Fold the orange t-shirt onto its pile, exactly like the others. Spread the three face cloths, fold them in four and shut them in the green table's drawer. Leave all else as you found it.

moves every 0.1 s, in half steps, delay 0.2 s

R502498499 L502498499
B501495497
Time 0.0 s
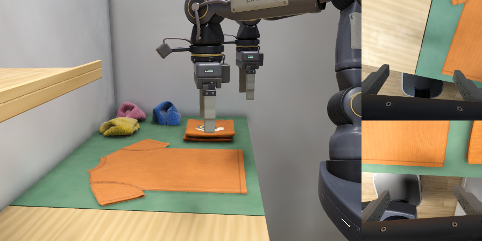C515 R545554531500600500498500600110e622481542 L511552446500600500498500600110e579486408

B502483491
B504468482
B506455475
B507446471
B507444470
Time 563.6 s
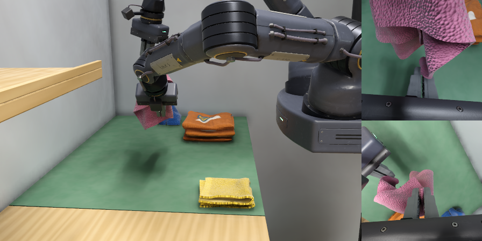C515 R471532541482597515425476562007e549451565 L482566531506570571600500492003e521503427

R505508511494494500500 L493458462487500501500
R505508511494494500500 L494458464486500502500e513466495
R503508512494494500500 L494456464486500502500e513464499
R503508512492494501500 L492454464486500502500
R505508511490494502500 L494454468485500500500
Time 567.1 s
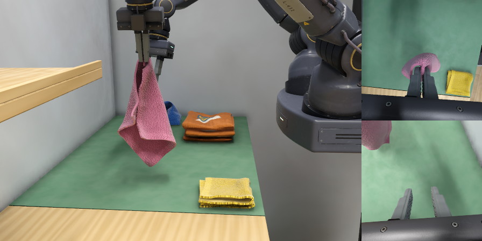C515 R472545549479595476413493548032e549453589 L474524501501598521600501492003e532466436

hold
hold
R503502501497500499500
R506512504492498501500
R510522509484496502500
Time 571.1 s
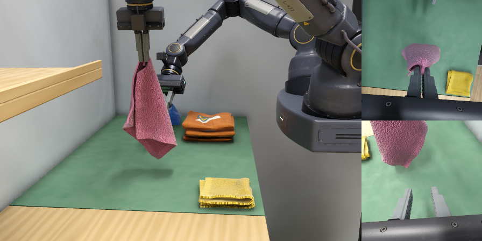C515 R479568549475569432407501536032e547482624 L474524501501598521600501492003e532466436

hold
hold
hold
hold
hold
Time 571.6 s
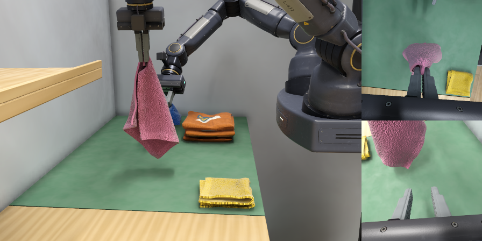C515 R479568549475569432407501536032e547482624 L474524501501598521600501492003e532466436

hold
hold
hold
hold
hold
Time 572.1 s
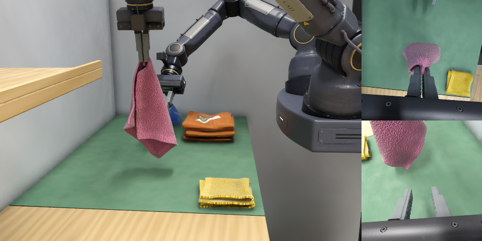C515 R479568549475569432407501536032e547482624 L474524501501598521600501492003e532466436

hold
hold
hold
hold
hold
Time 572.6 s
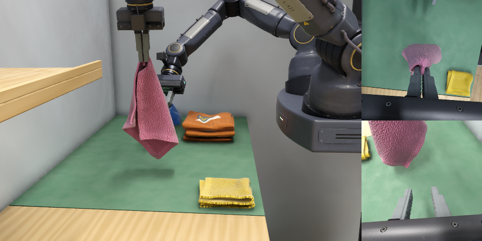C515 R479568549475569432407501536032e547482624 L474524501501598521600501492003e532466436

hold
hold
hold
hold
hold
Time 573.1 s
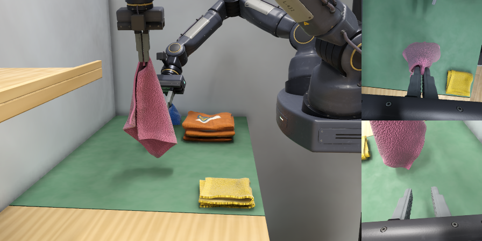C515 R479568549475569432407501536032e547482624 L474524501501598521600501492003e532466436

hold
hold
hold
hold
R506498498501502502500 L500498500500494500500
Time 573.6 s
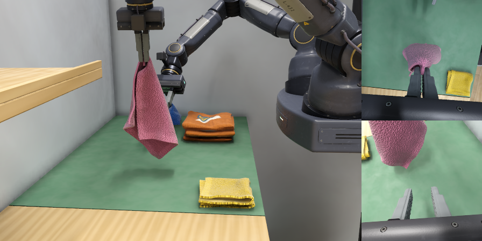C515 R479568549475569432407501536032e547482624 L474524501501598521600501492003e532466436

R509498496501506502500 L498498501499488498500
R511496495500508500500 L498498501499484498500
R512496497500508500500 L498498501500484500500
R513496495500506500500 L496498502498482501500
R515496494500508500500 L496498500498480501500
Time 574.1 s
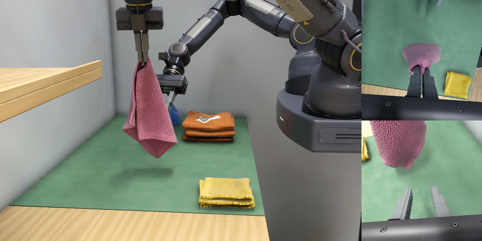C515 R481568548472569433408500539032e548481624 L473524501501598521600500499003e532466437

R515494494500510500500 L496498500498478501500
R517494493500510500500 L496498500500476500500
R519494492500510500500 L494498500500476500500
R519496492500510500500 L494498500500474500500
R517494493501510502500 L494496500497474499500
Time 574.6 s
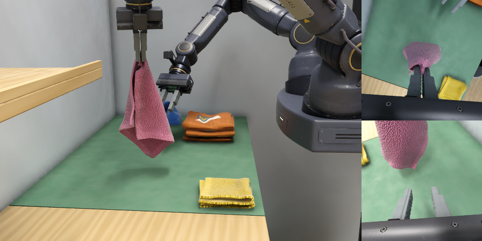C515 R484567547467569436411501546032e550477624 L472524501497598519598500517003e533464438

R517494493501510502500 L494496500497474499500
R518494491500512500500 L494498500498474501500
R518496491498512501500 L494498500500472500500
R518496491498512501500 L494498500500472500500
R517496493500512500500 L492498501500472500500
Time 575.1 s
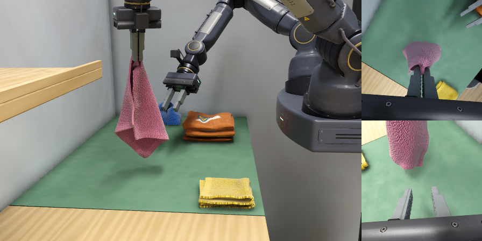C515 R488566545460569440416500555032e552473623 L469524501493598517592500540003e533462441

R516494491500512500500 L492498501498474501500
R516494491500512500500 L494498500498474501500e493502509
R516496491501510502500 L494498500500472500500
R513496490501510502500 L494498500500472500500
R511496491500512500500 L494498500500474500500
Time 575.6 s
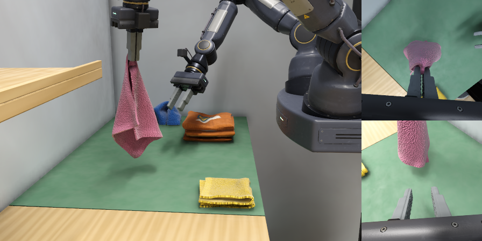C515 R492565542454569444423500564032e552470621 L467524502489598513579500562003e533461443

R511496491500512500500 L494498500500476500500
R511496489500512500500 L494498500500476500500
R510498487500512500497 L494498502500476500500
R509498485500512500500 L494498500500474500500
R509498485501512502500 L494498500500472500500
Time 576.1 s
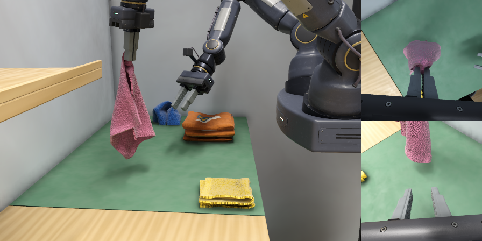C515 R495565540448568449430500572032e551468617 L465524502487599511562500579003e533460446

R508496482499512503500 L494498500500472500500
R509496479498514501500 L494500500500472500500
R509498479500514500500 L494500500500472500500
R508498477500514500500 L492498501498470501500
R506498478500514500500 L492498501499470503500
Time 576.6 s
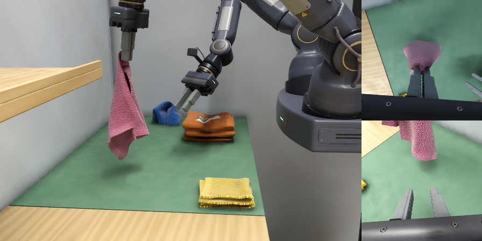C515 R497564536442568455439500579029e548467612 L462524502485599507541500591003e532459449

R506498478500514500500 L492498501501470502500
R508498477501514502500e479506470 L494498500500472500500
R507498475501514502500e477508470 L494500500500472500500
R505498476500514500500 L494500500500472500500
R504496477500512500500 L494498500500474500500
